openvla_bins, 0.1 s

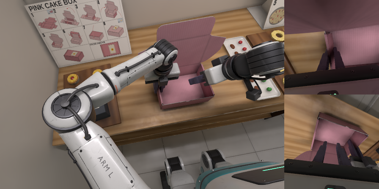R 219 -59 559, -21 7 98, -92 33 -22, 35. L 76 -22 657, 3 41 91, 99 -16 4, 16. Base. Camera 627, -8 -40 -91

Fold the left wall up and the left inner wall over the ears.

117 134 127 138 116 125 71 128 128 128 128 128 128 25 128 128 128
